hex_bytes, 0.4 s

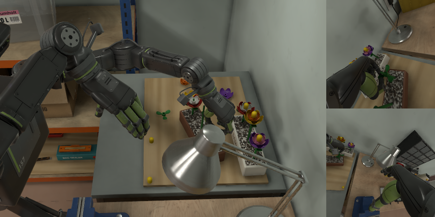R -94 603 576, 1 100 0, 93 0 -37, 96, tips 15 -12 123, 21 106 124, 4 106 125, -13 107 122, -28 104 102. L 174 875 785, 0 100 3, -85 -2 53, 2, tips 18 -33 106, 19 -58 108, 6 -44 68, -10 -41 60, -22 -41 55. Base. Camera 998, 0 70 71, 100 0 0

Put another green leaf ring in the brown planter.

80080080080080080000080080080080080080080080080080080080080080080080B7FB804800800800E947F68728247FD785820800800800800800800800800800800800800
